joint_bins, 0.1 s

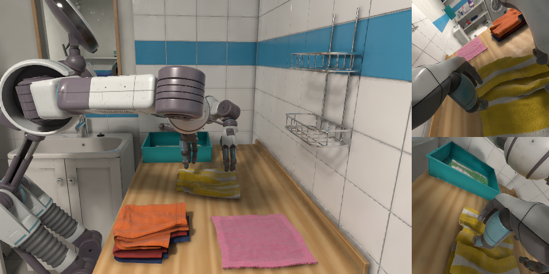R joints 127 40 -114 125 -116 38 -148, 566 30 91, 0 0 -100, 43 90 0, 47, tips 22 25 153, 30 92 155, 6 92 155. L joints 99 30 -74 88 99 -68 -46, 729 -32 89, -1 0 -100, 13 99 0, 50, tips 21 -23 153, 29 -92 155, 6 -94 154. Torso joints 419. Base. Camera 365 -1188 543, 22 94 -26, 97 -22 1

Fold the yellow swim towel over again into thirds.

128 128 127 126 130 125 123 90 128 123 129 128 130 129 128 128 129 127 128 128 128 128 127 125 108 128 128 128 128 128 128 128 128 128 128 128 128 128
